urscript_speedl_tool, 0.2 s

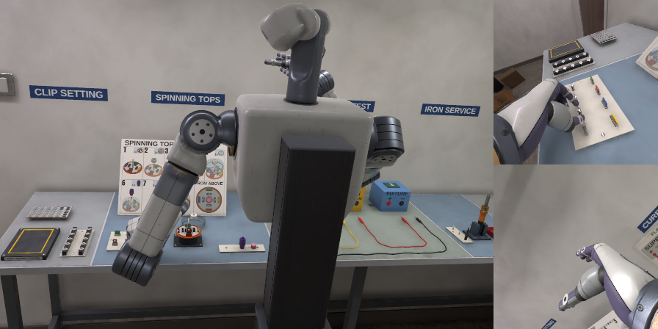R 107 164 1480, -92 -11 39, 40 -8 91, 96, tips 15 -12 123, 21 106 124, 4 106 125, -13 107 122, -28 104 102. L -306 766 1240, -11 92 38, 98 4 20, 10, tips 15 -29 124, 15 -65 125, 7 -44 74, -10 -40 66, -21 -39 59. Base. Camera 1594, 3 35 94, 100 -8 0

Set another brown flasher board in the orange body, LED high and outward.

speedl(in_tool([0.000, 0.000, 0.000, 0.00, 0.00, 0.00]), a=5) # right
rq_move(0) # right
set_thumb([0.000, 0.000, 0.000]) # right
set_index([0.000, 0.000, 0.000]) # right
set_middle([0.000, 0.000, 0.000]) # right
set_ring([0.000, 0.000, 0.000]) # right
set_little([0.000, 0.000, 0.000]) # right
speedl(in_tool([0.000, 0.000, 0.000, 0.00, 0.00, 0.00]), a=5) # left
rq_move(245) # left
set_thumb([0.000, -0.024, 0.000]) # left
set_index([0.001, 0.022, 0.005]) # left
set_middle([0.000, 0.000, 0.000]) # left
set_ring([0.000, 0.000, 0.000]) # left
set_little([0.000, 0.000, 0.000]) # left
set_base([0.000, 0.000, 0.00])
